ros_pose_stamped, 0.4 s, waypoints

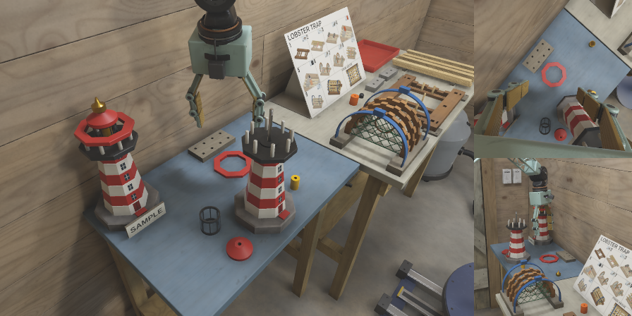R 878 545 182, 6 -12 -99, -85 -52 2, 130. Camera 375 1061 664, 52 -57 -64, -74 -67 0
pose: {position: {x: 0.8784, y: 0.5446, z: 0.1821}, orientation: {x: 0.871, y: -0.486, z: 0.056, w: 0.040}}
gripper: {position: 0.1303}

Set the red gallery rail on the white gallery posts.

pose: {position: {x: 0.8970, y: 0.5061, z: 0.0585}, orientation: {x: 0.927, y: -0.374, z: 0.001, w: 0.001}}
